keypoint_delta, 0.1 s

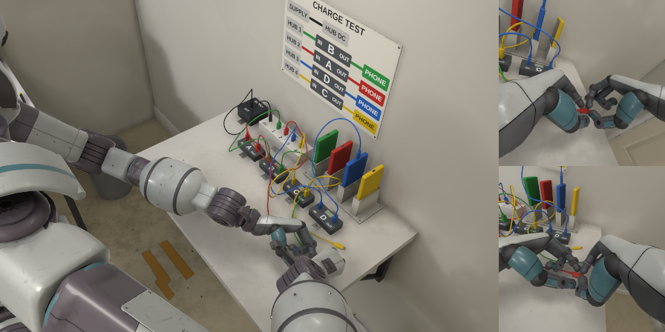R 159 1041 604, -18 94 30, 87 1 49, 0, tips 24 43 134, 27 70 136, 9 56 79. L 142 1038 626, 44 47 -76, -85 -5 -52, 10, tips 22 -36 153, 23 -80 155, 8 -55 93. Base. Camera 1882, 0 73 69, 100 0 0

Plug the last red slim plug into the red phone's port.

R500500500t501508496i501492496m500500500 L505501505498501500488499491t500496500i501504500m500500500 B500500500
